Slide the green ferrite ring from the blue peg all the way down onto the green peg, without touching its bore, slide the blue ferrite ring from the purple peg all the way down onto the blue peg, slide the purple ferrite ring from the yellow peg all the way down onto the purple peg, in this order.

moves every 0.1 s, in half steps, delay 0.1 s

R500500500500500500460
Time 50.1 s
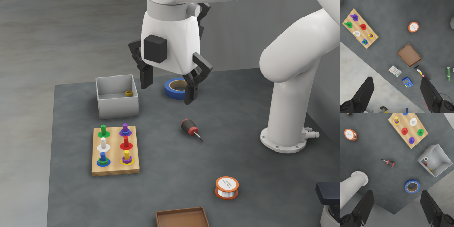C531 R509605518498600498419499559089e606548473 L503602430499600506585504448089e577539348

R491506490500504500460
R476518474501510502460
R455534453499518504500
R438548437500524506460
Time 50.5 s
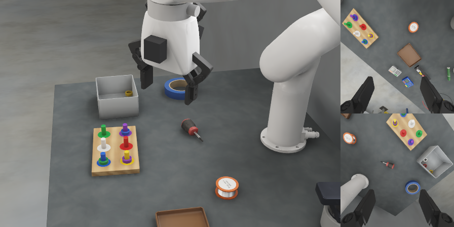C531 R505608514497600498423499564078e605547474 L503602430499600506585504448089e577539348

R429556427498530509465
R428562423498532509500e468492499
R428564423498534509500
R428568423498534509500
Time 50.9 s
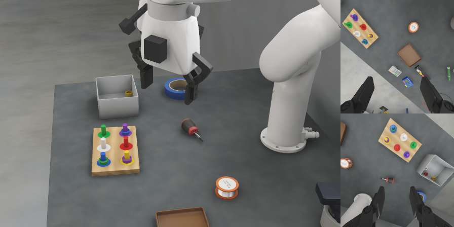C531 R493617502493600498436496576047e601546475 L503602430499600506585504448089e577539348

R429568429497536511500
R432572430497536511500
R434576432495538512500e437488520
R435582434495538512500e427488528
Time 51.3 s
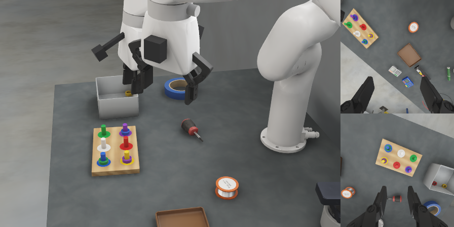C531 R478633487487599499459495591043e587542479 L503602430499600506585504448089e577539348

R440584438495538512500e422492533
R443578442494538514500e426502511
R449570446494536514500e439518464
R455570453493534512500e450532429
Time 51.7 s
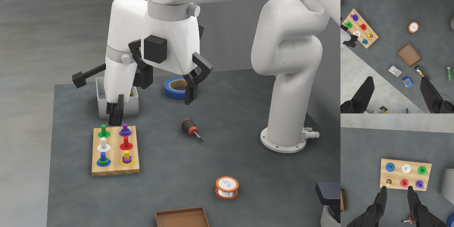C531 R467648475480598500483497598043e573542480 L503602430499600506585504448089e577539347

R465568466495530510500e457536431
R475556478495524510500
R483538486496516507500
R490522495497510505500
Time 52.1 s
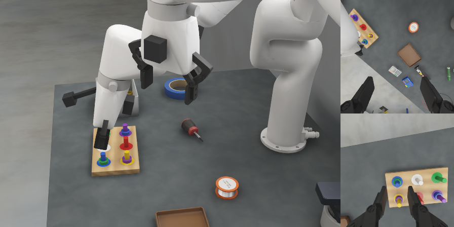C531 R461658470475597501500499600043e566548470 L503602430499600506585504448089e577539348

R495510497
hold
hold
hold
R500500500
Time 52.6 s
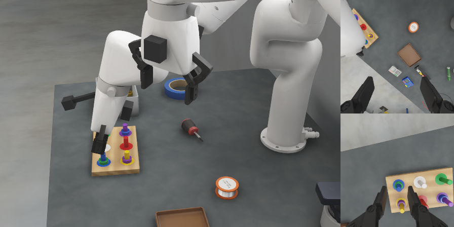C531 R461660470474597501502500600043e565549469 L503602430499600506585504448089e577539348

R500502500
R501512502e491500505
R500526506e479502508
R500540508e469504509
R500546506e466508506
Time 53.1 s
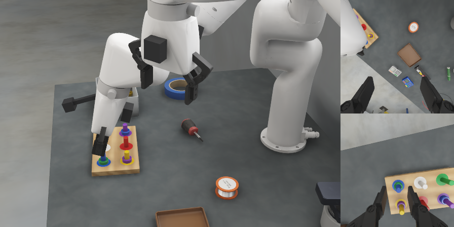C531 R461662470474597501502500600043e564549469 L503602430499600506585504448089e577539348

R501544502e470510505
R500532500500500500473e476508503
R500518500
R500508500
